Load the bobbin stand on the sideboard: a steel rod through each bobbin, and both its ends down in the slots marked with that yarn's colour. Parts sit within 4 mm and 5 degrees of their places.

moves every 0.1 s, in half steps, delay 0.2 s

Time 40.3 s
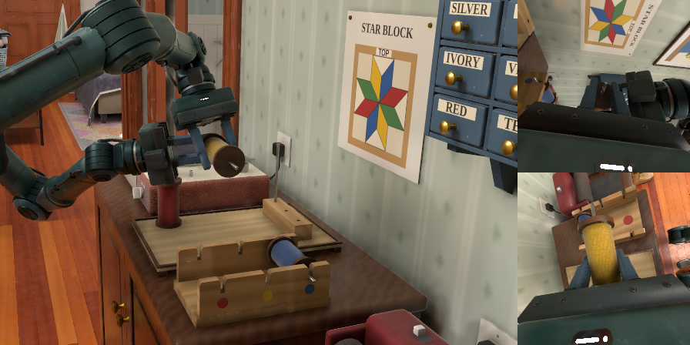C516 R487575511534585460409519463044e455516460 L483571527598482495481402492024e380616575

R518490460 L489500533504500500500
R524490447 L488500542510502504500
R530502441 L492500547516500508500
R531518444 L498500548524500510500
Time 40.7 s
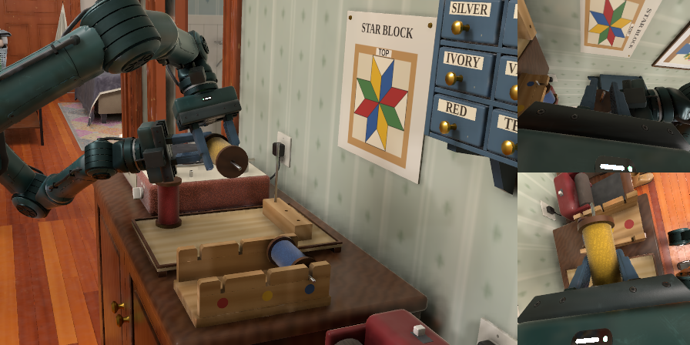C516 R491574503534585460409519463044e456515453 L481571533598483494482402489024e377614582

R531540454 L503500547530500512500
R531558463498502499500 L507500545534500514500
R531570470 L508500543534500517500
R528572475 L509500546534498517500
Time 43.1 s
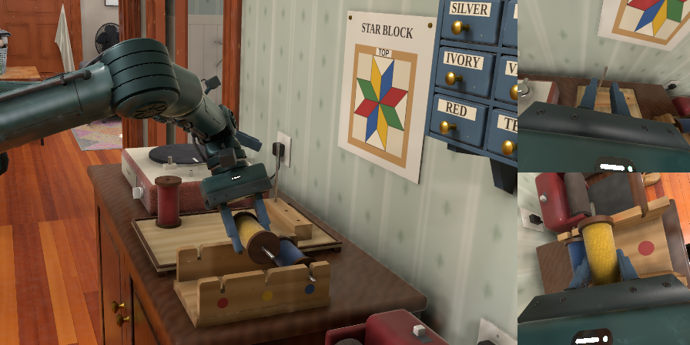C516 R502604486534585459409519464044e464528442 L505582572589542518520500402024e394561603

hold
hold
R501502498
R501506498
R498514499503498499500
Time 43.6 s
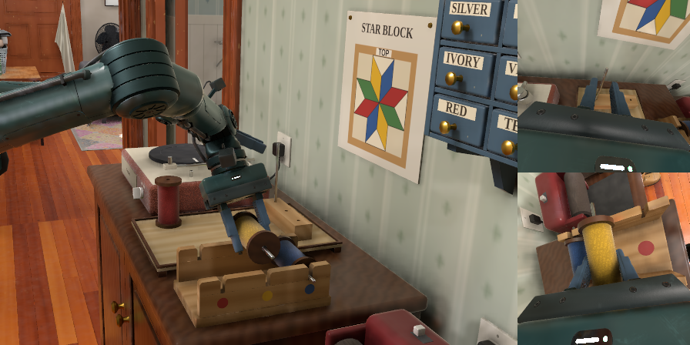C516 R502604486534585459409519464044e464528442 L505582572589542518520500402024e394562603

R498522499 L504502500
R499528497 L512504500
R500530500 L519506503
R499528502 L527508505
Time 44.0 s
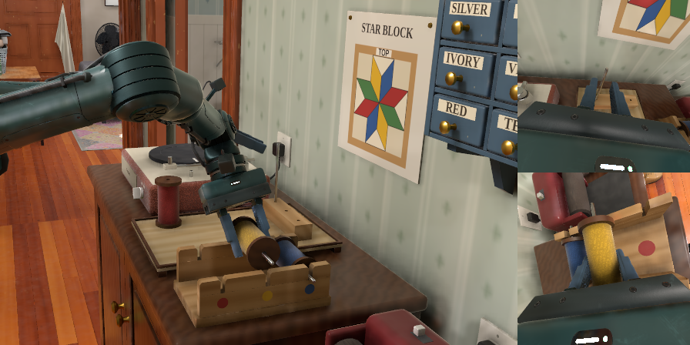C516 R502607485534585460409520463044e465530441 L506583572589542519521500402024e395562602

R500528500 L533508507499500502500
R500526500 L535506505
R500520500 L529502506
R500514500 L518502504
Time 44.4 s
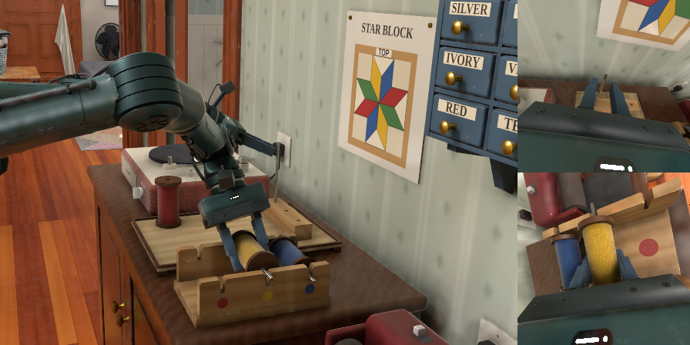C516 R502614485534585460409520463044e466534443 L512584573589543518520499402024e399562599

R500510500 L512502503
L506500501
hold
hold
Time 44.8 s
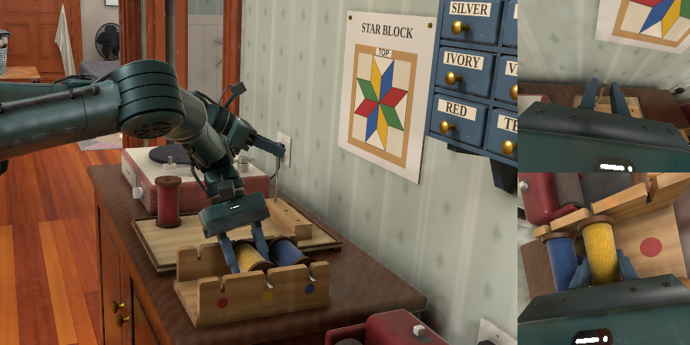C516 R502617485534585460409520464044e466535443 L516585574589542518520499402024e401562597

R500500500500500500514 L500500500500500500476
hold
hold
hold
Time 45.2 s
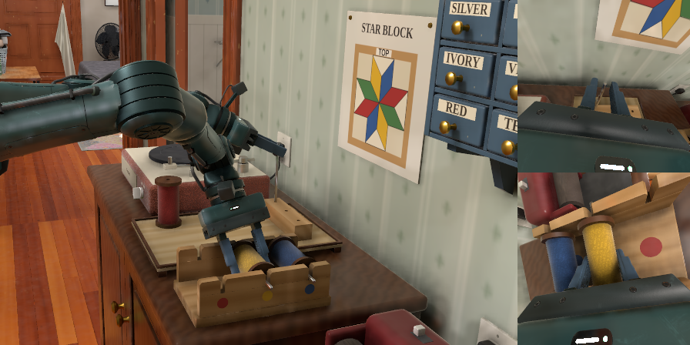C516 R502617485534585460409520463053e466535443 L516585574589542518520499402014e401562597

hold
hold
hold
hold
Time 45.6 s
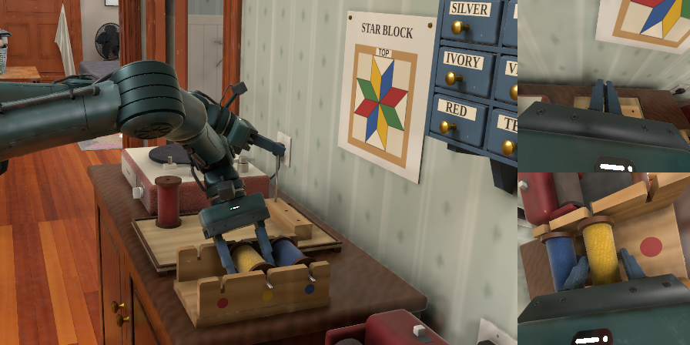C516 R502617485534585460409520464058e466535443 L516585574589542518520500402005e401562597

hold
hold
R500490500 L500492500
R500480500502500501500 L500480500498500499500
R499464502505500503500 L498460499
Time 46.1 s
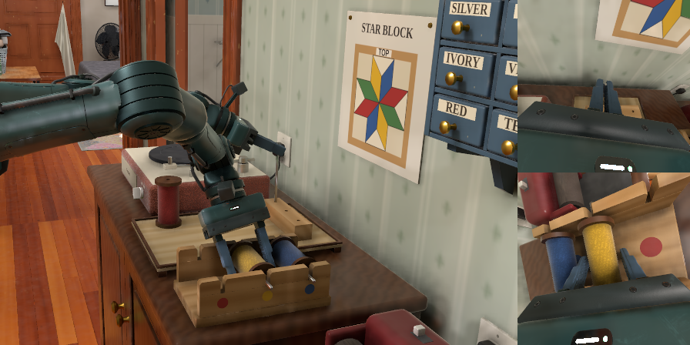C516 R502617485534585460409520463058e466535443 L516585574589542518520500402005e401562597

R498450503508500505510 L497444498497500498500
R497438508516500508500 L490426496493500496500
R495434511526500512500 L480416494489500495500
R490434515532500513500e491472447 L465418499487500494500
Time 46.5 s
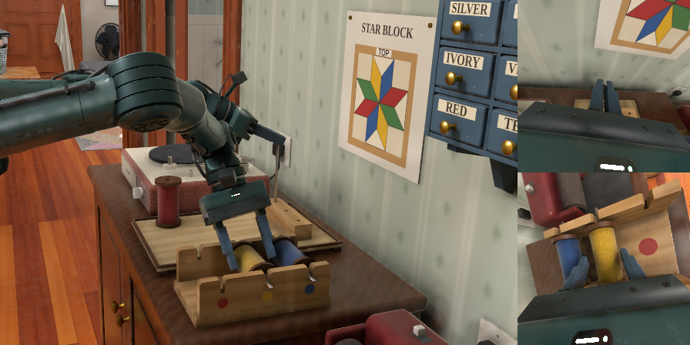C516 R502608486532588465409519464065e465530438 L516575574589542518521499402005e400557598

R487438520534500514500 L454426506484500492500
R481448530533500516500 L439446518482500491500
R471462539533498516500 L425468526481500493500
R462478549534498514500 L414488536481500493500e413506549
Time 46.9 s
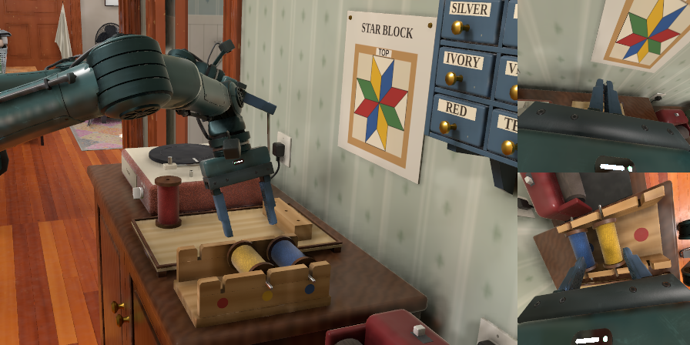C516 R499593491522597490406518469068e463526427 L506557575591538513520485403005e392552605

R452488557535500515500 L408496541482502491500e399510548
R449494562534500517500 L406500545482502491500e388510543
R447496561534500517500 L404502544479500492500
R447494561534500517500 L404502544479500492500
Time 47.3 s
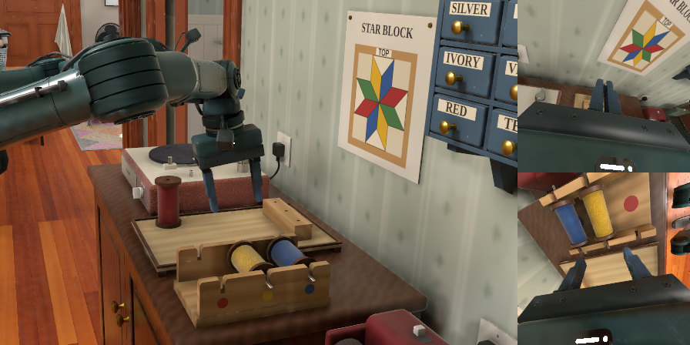C516 R491589502513598512405516473068e464528423 L489555582593535508518472406005e371554615

R447494561535500515500 L405502542481500493500
R448492564534498514500 L408500541483500494500
R449492562534498514500e506518499 L414500538484500492500
R447492561534500517500e506520499 L432502533487500494500
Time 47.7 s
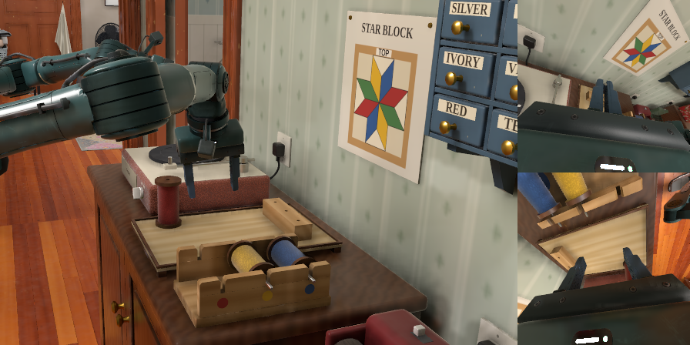C516 R480588515502593537404512476068e465533422 L468555592595530503517457411005e346555619

R448490560534500517500e507528500 L449502525490502496500
R451492559535498515500e508532503 L473502514495502497500
R451492559535498515500e507532507 L490500505497500498500
R456502555535500515500
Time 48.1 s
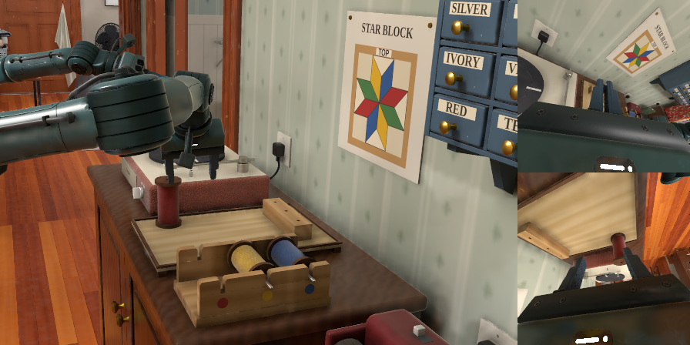C516 R469586529493580560403507478068e466538422 L455555598596526500514449415005e330554617

R465514549535500515500
R474530538531500515500
R485538528526500512500
R491538518519500507500
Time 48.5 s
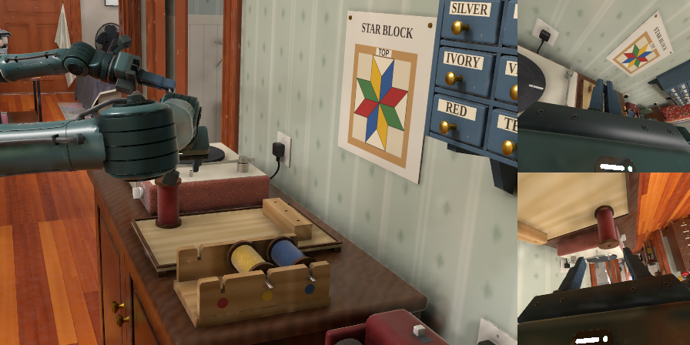C516 R461588541485561578402502479068e468548423 L454555598597526500514448416005e330554617

R497532512511500505500
R499518506
R499506502
hold
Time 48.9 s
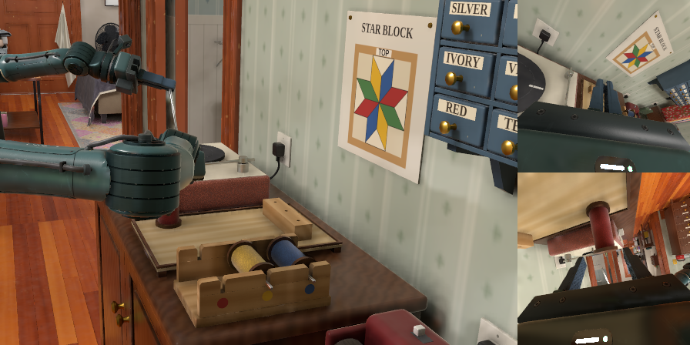C516 R459595544482550585402500479068e468556424 L454555598597526500514448416005e330554617

hold
R499508506
R495518516
R492532528500498500500
R491542537
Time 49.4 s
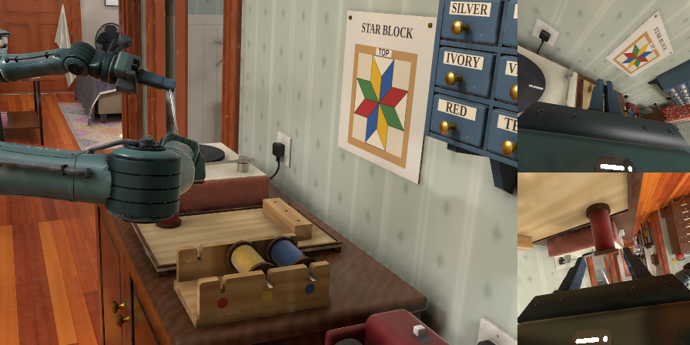C516 R459596545482550585402500479068e469557426 L454555598597526500514448416005e330554617

R487544544
R487542544
R491532537
R494520529501500498460
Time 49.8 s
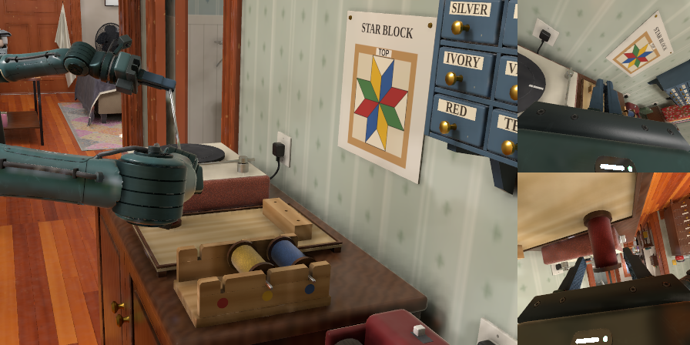C516 R457605554481550584402500478068e469562436 L454555598597526500514448416005e330554617

R496510518501500498460
R496506510500500500460
R501502503500502500460
R500500500500500500460
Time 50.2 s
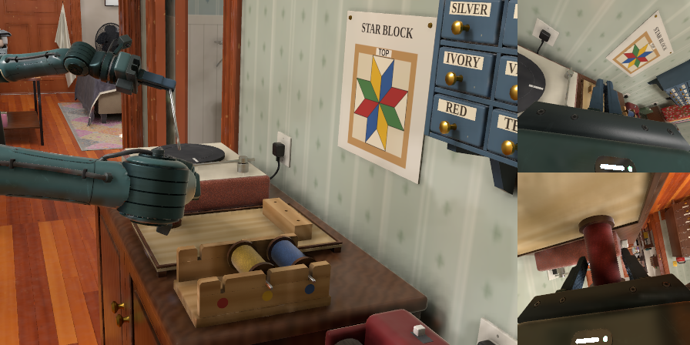C516 R455609559481550585402500478053e468564440 L454555598597526500514448416005e330554617

R500500500500500500490
R502500501500500500490
R500500500500500500490
hold
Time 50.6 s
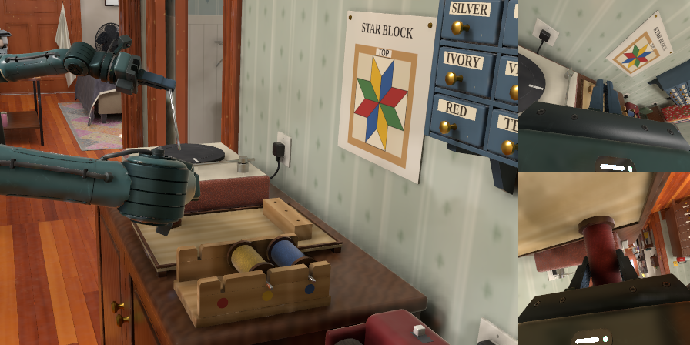C516 R455609560482550585402500479043e468564441 L454555598597526500514448416005e330554617

hold
hold
R500492500
R500482500498500499500e502474504
R500468496490500496500e503452507 L501502498497500498500
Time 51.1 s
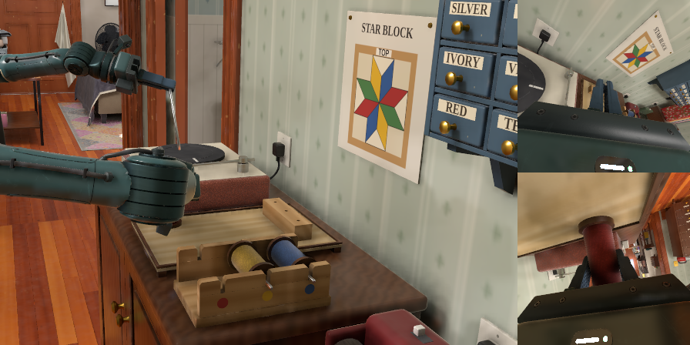C516 R455609560482550585402500479043e468563440 L454555598597526500514448416005e330554617

R501456494485500493500e502434508 L503506495492500497500e498496499
R503446492478500491500e498418515 L509510489485500493500e506508501
R502442489470500488500e492412521 L515514483479500489500
R503438488465500485500e486416522 L518518478471500486500
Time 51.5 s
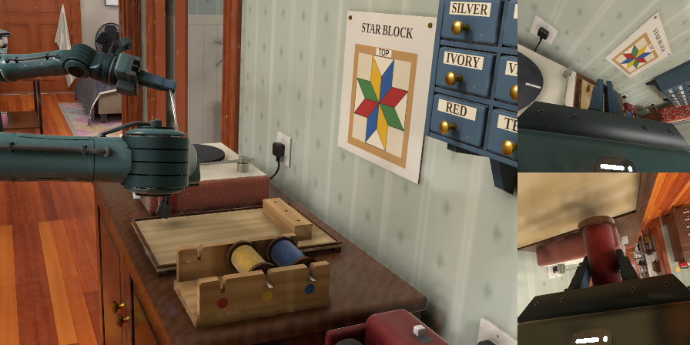C516 R456600558484559579402502479043e469550442 L455556597597523499513442419005e330554617

R505438484466500483500e482422524 L519518477466502486500
R511446479466500483500 L520520475465502485500
R515454472465500485500 L520520475465502485500
R524468461465502485500 L520522475465500485500
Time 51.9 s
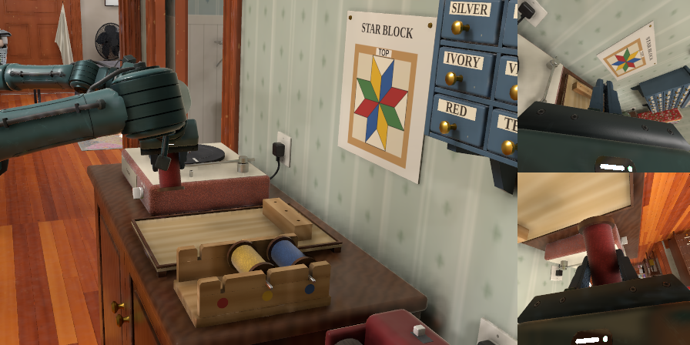C516 R457587555492579561403507477043e465533447 L459560592599513494506424435005e333557617

R534480450466502483500 L521520478466500483500
R540488440465500485500 L521520478466500483500
R542492437465500485500 L520520479465500485500
R545492436465500485500 L520520479463500484500
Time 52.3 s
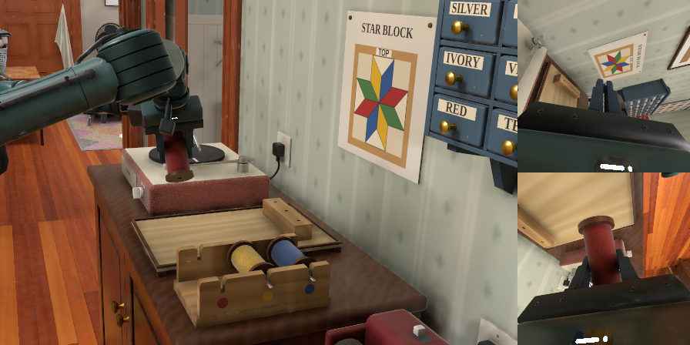C516 R465582542503594535404512475043e462524449 L464566586600498492495409460005e339568617

R545492436465500485500 L520520479466500483500
R545492436466500483500 L519518477469500485500
R545492436466500483500e485474505 L515516472472500487500
R545490436465502485500e484474507 L512512463478500491500
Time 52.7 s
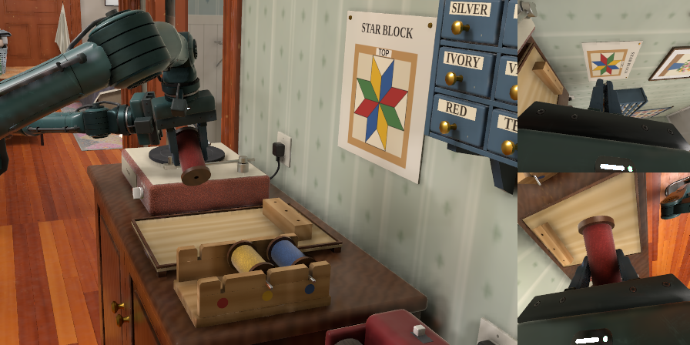C516 R473580530512598512405515472043e459519449 L468569582599487493486403481005e344586612

R542490437465502485500 L511508453487500494500e528542478
R542490437466500483500 L509502444495500497500e531526484
R545488436466500483500 L506500438e533520485
R544486438465502485500 L504500437e533520485
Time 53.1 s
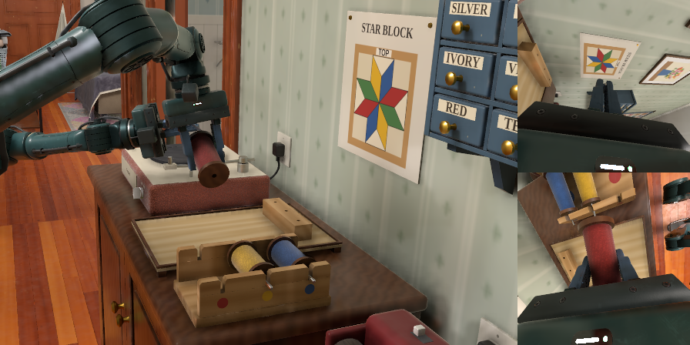C516 R482578516523596487407518468043e457514450 L470571572598481495481402492005e350597606

R539488442466502486500 L505500439e536520485
R533490452472500487500 L505500451e530516486
R526490462480500490500 L503498462
R514494478489500495500 L501500479
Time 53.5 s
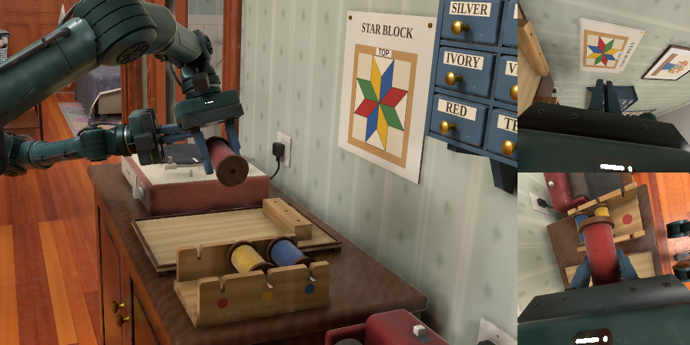C516 R490576503532588464409519464043e455512452 L471571559598481495481402492005e357601602

R504498493 L500500493
hold
L500500500
hold
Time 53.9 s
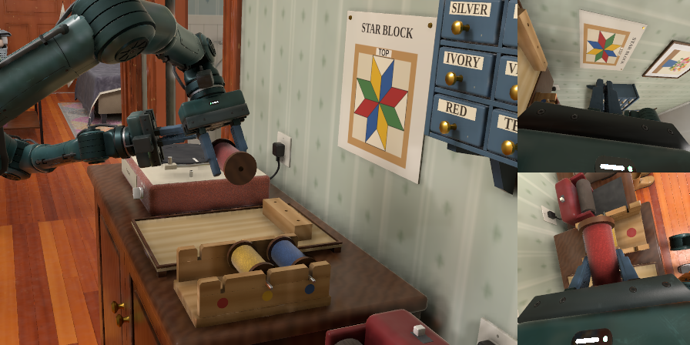C516 R492575500534585460409519463043e455512452 L471571556598481495481402492005e359602601

R497502505
R496502510
R492502516
R489502521
R488504526
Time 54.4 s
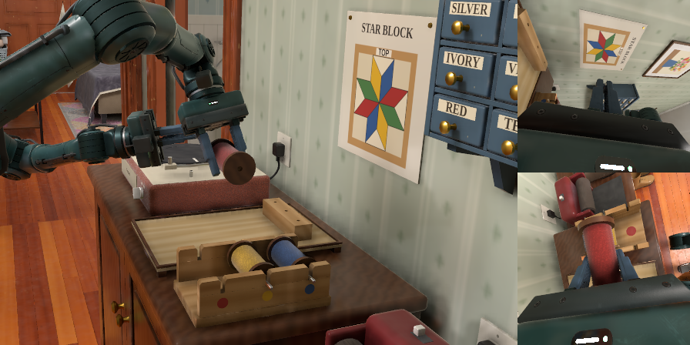C516 R491575502534585460409519463043e454512454 L471571556598481495481402492005e359602601

R490504524
R490500520
R492496516501498498500
R493496515
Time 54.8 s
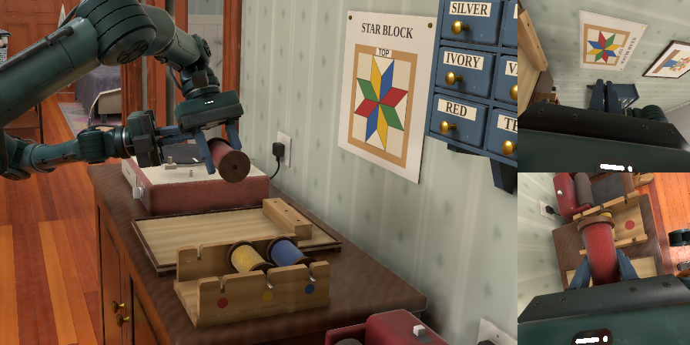C516 R489576507534585460409519463043e454513458 L471571556598481495481402492005e359602601

R496496514500500500500
R495498511
R495498508
R497498505
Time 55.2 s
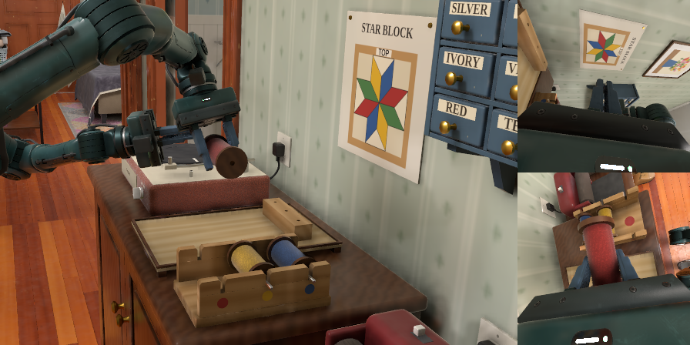C516 R488575510534585460409519463043e453513461 L471571556598481495481402492005e359602601

hold
hold
hold
L504500490
L510500480
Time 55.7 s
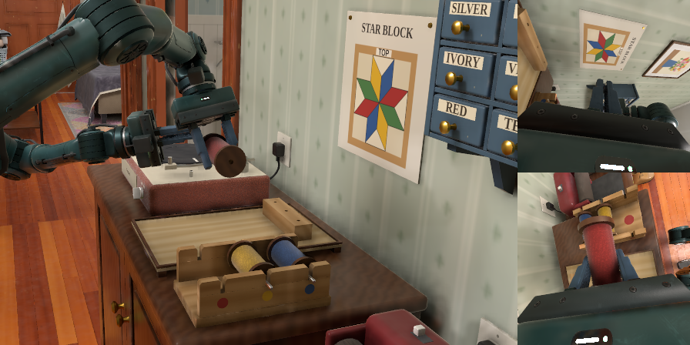C516 R487575511534585460409519462043e453514461 L471571556598481495481402492005e359602601

L515500465
L522500450
L527498439
L529500431
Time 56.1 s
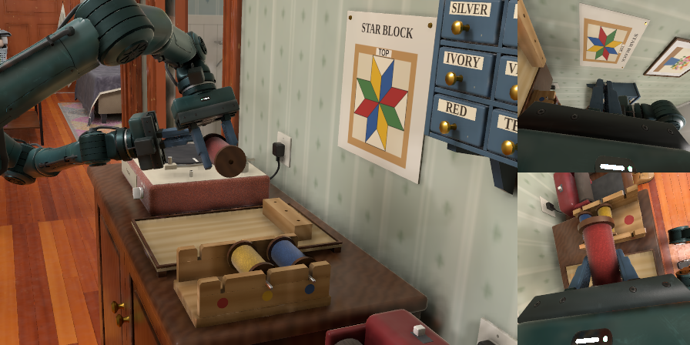C516 R487575511534585460409519463043e453514461 L474571549598481495481402492005e365605597

L529500431
L529500435
L523498444
L519500455
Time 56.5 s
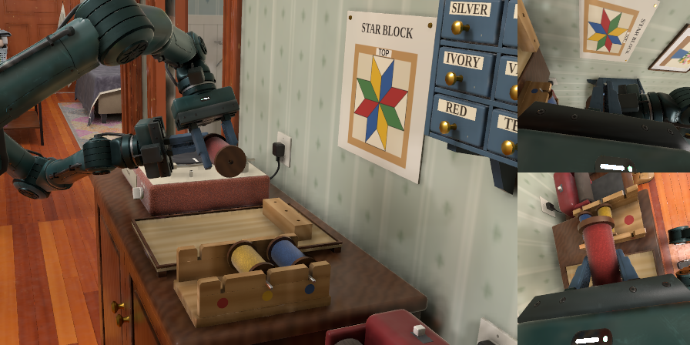C516 R487575511534585460409519463043e453514461 L480571534598481495481402492005e378609586

L511500471
L507500485498500499519
hold
R500500500 L501500498
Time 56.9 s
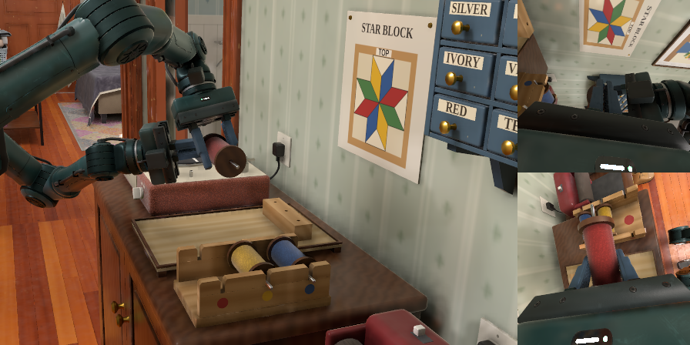C516 R487575511534585460409519463043e453514461 L483571527598481495480402492010e382611581

hold
hold
hold
R504498490 L496500507
R508494479 L492498516e492490521
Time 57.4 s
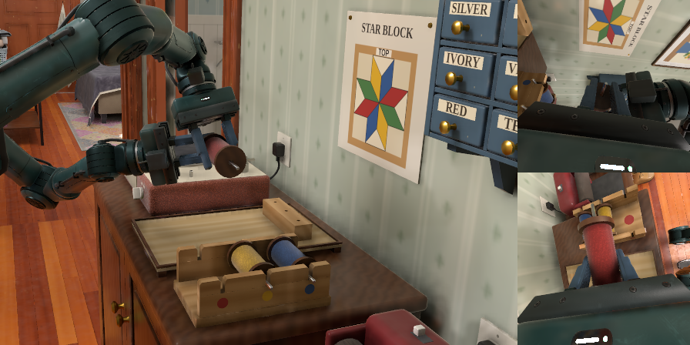C516 R488575511534585460409519463043e453514461 L483571527598481495480402492024e383611580

R516490463 L482496529e480488532
R519488451 L471494539
R518496441 L461494547
R512512436 L452490550
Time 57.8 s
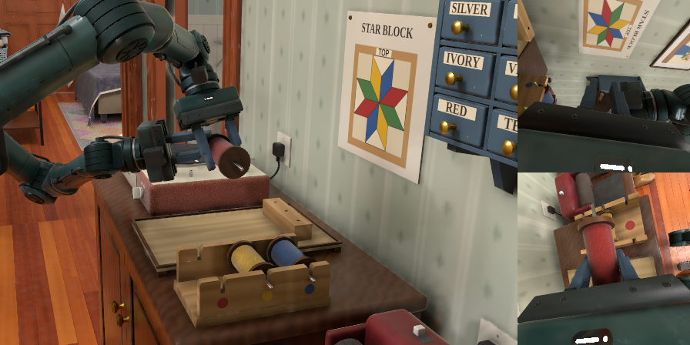C516 R490574504534585460409519463043e454512454 L480570533598481495480402492024e378609586

R497534437 L446488551
R485552441498502499500e510502454 L443488549
R477564446e509506463 L446488549
R474568451e511512467 L451488545
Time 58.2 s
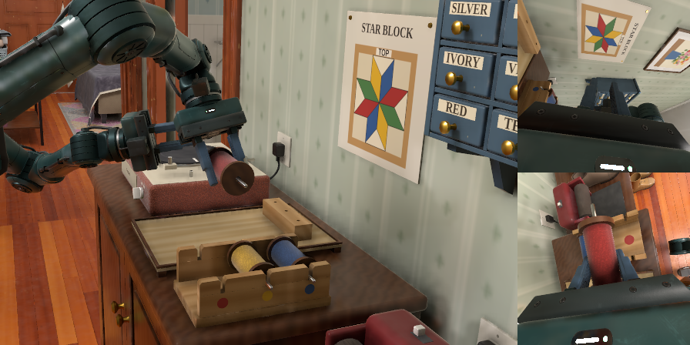C516 R490580490534585460409519463043e456511442 L468568544598481495481402492024e365605597

R477566457e512516474 L463490533
R484560466 L475494522
R493554477e517530487 L487498513
R500546486e522540488
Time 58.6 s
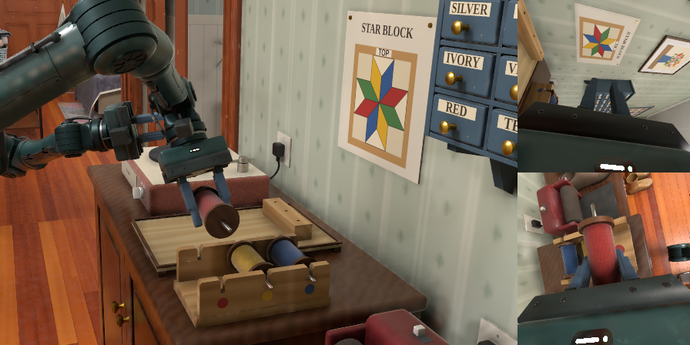C516 R485595481534585460409519463043e458515436 L460566552598481495481402492024e354600603

R501536491e517532496 L499500502
R500526496e509518501
R501514498
hold
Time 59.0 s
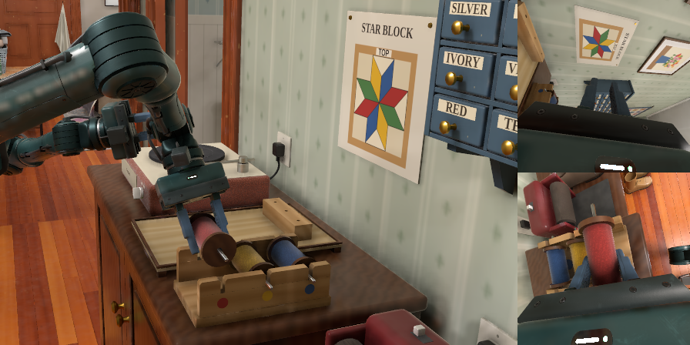C516 R485603479534585459409519463043e462521435 L459566553598481495480402492024e353599604

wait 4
R500498500
hold
R500498500
hold
hold
R500502500500502500500
R500506500
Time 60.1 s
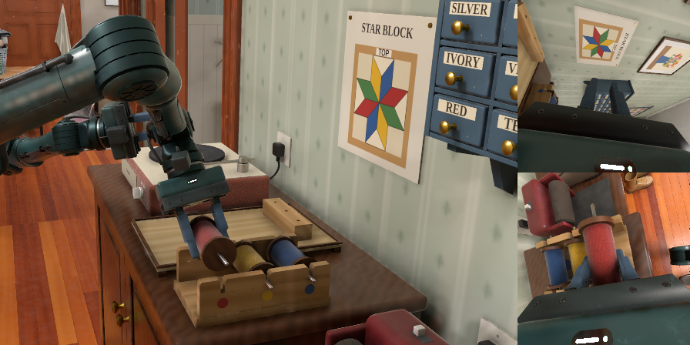C516 R485603478534585460409519463043e462521435 L459566553598481495480402492024e353599604

R500514500
R500522500
R500528500
R500530500e511526497
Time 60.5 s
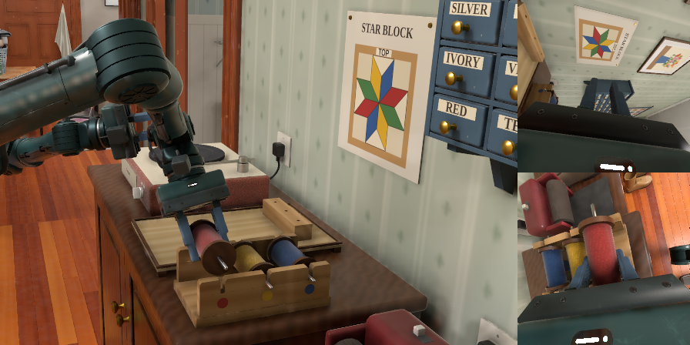C516 R485606478534585459409519464043e463523435 L459566553598481495480402492024e353599604

R497530501502500501500e512532496
R500528500e510528495
R500522500e507520500
R500520500
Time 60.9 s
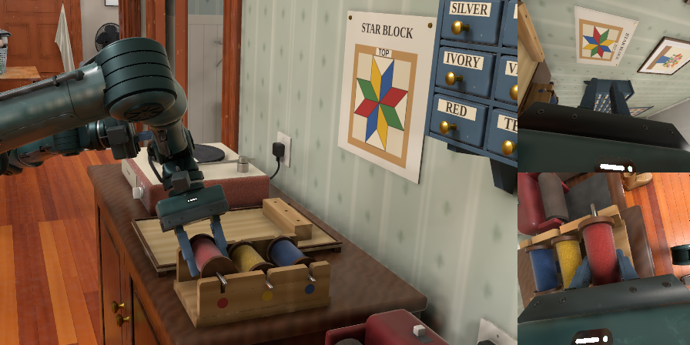C516 R485613478533585460409519464043e465529435 L459566553598481495480402492024e353599604

R500516500
R500510500500500500515
R500504500
hold
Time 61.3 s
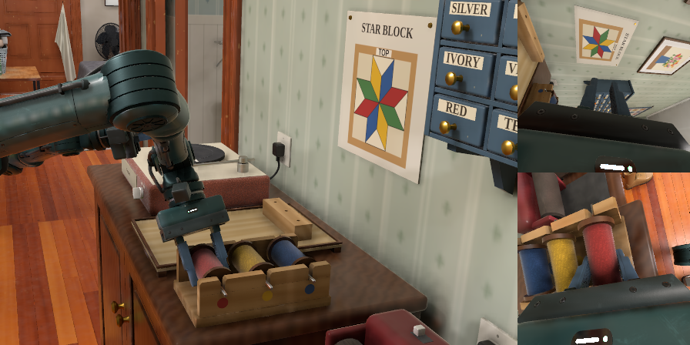C516 R485616478533585460409519464044e466531436 L459566553598481495480402492024e353599604

hold
hold
hold
hold
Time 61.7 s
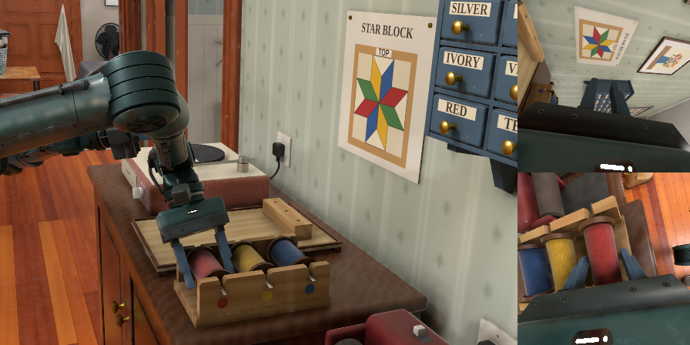C516 R485616478533585460409519464058e466531436 L459566553598481495480402492024e353599604

hold
hold
hold
hold
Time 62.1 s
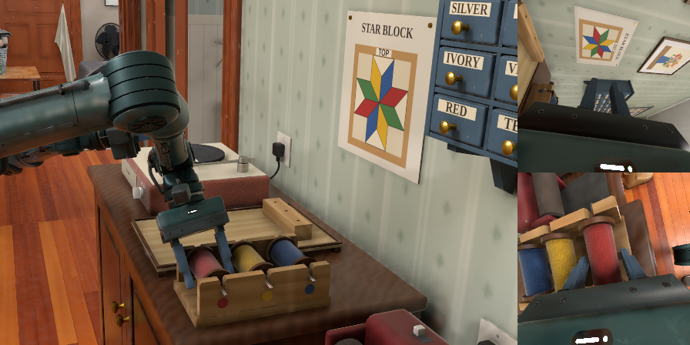C516 R485616478533585460409519464058e466531436 L459566553598481495480402492024e353599604

hold
hold
R500492500
R499480502
